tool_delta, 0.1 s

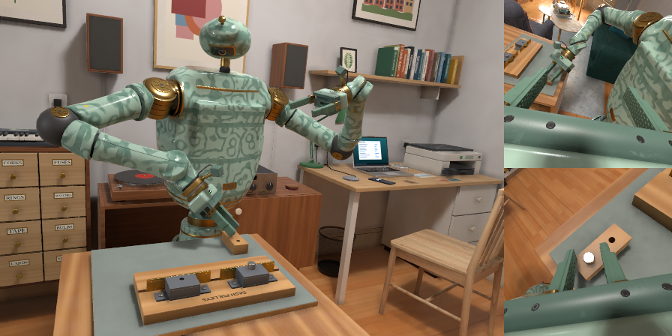R -24 348 866, 74 67 -10, -13 -1 -99, 34. L 160 44 1090, -86 33 -40, -45 -10 89, 110. Camera 403, 2 21 98, 100 -8 0

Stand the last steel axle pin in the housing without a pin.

R500500500500500500474 L500500500
